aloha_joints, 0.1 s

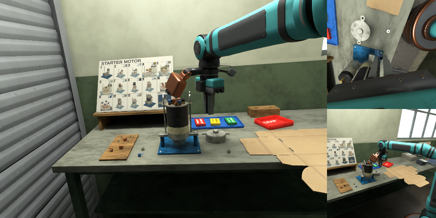R joints 5 -2 99 0 83 -95, 640 -52 168, 0 1 -100, -100 0 0, 10. Camera 61 352 385, 90 -35 -28, -38 -92 -8
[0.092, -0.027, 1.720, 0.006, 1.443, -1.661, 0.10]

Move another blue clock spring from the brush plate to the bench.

[0.112, -0.060, 1.883, 0.006, 1.316, -1.935, 0.00]
